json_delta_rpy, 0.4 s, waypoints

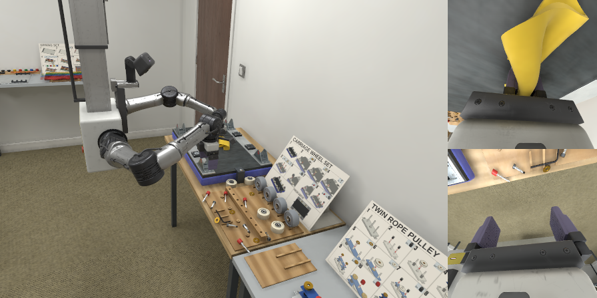R 406 -448 260, 0 0 -100, 0 -100 0, 94. L 659 59 77, -1 0 -100, 94 35 0, 16. Base. Camera -21 -1539 932, 37 81 -46, 92 -38 7

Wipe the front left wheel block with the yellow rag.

{"left": {"position": {"x": 0.2, "y": 0.1, "z": 1.9}, "grip": 0.06}}
